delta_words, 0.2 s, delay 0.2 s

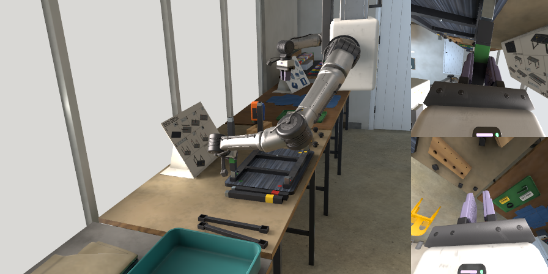R 424 408 2152, 0 100 0, -46 0 89, 16. L 67 612 1549, 35 58 74, -91 0 42, 24. Base. Camera 754, -2 32 95, 100 8 0

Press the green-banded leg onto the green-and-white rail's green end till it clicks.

R right 0 L down 10 away 1 cw 1 close 24
